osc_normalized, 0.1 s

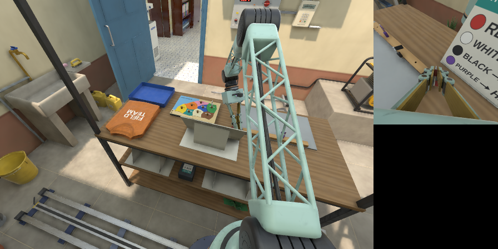R 668 -360 53, -64 0 -77, 0 100 0, 11. Base. Camera 58 186 826, 67 -21 -71, -30 -95 0

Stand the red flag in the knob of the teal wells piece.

[0.089, 0.073, 0.077, 0.006, -0.101, 0.078, 1.00, 0.000, 0.000, 0.000]
